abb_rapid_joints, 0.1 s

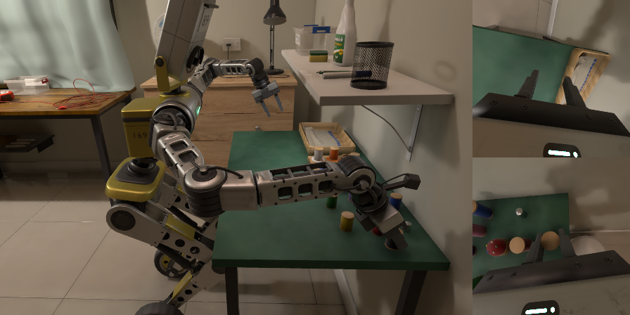R joints 76 67 -70 73 84 -60 -2, 590 -469 755, 57 7 -82, 12 -99 0, 28. L joints 134 76 -118 127 -91 79 -43, 408 294 830, 42 -3 -91, 90 -6 42, 49. Torso joints 174. Base. Camera 246 -1012 1212, -1 91 -42, 100 0 -3
T_ROB_R: MoveAbsJ [75.8,66.6,-69.5,73.0,83.6,-60.3,-2.4], vmax, fine, tool0;
T_ROB_R: g_MoveTo 28.5;
T_ROB_L: MoveAbsJ [134.3,75.6,-118.1,127.3,-90.9,78.5,-42.9], vmax, fine, tool0;
T_ROB_L: g_MoveTo 49.2;
Set_torso [173.6];
Set_base [0.0,0.0,0.0];

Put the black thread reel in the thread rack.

T_ROB_R: MoveAbsJ [76.7,66.5,-67.0,73.9,83.0,-63.8,-1.5], vmax, fine, tool0;
T_ROB_R: g_MoveTo 1.0;
